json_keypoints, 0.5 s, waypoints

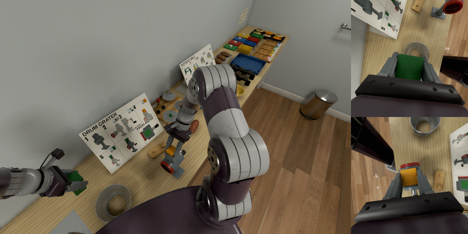R 338 -149 267, -26 45 -85, 86 50 0, 38. L 331 233 320, 20 -37 -91, -86 -51 1, 56. Base. Camera 11 -28 930, 58 -24 -78, -38 -92 0
{"right": {"points": [369.2, -202.8, 369.9, 312.4, -163.4, 267.5, 362.8, -134.0, 267.5]}, "left": {"points": [306.7, 277.6, 428.5, 298.2, 214.2, 320.1, 363.7, 252.8, 319.0]}, "base": [0.0, 0.0, 0.000]}

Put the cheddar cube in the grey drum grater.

{"right": {"points": [369.9, -204.5, 367.6, 304.5, -169.4, 265.9, 370.4, -130.9, 265.5]}, "left": {"points": [307.1, 276.1, 427.9, 300.1, 213.3, 319.7, 363.0, 249.6, 318.9]}}
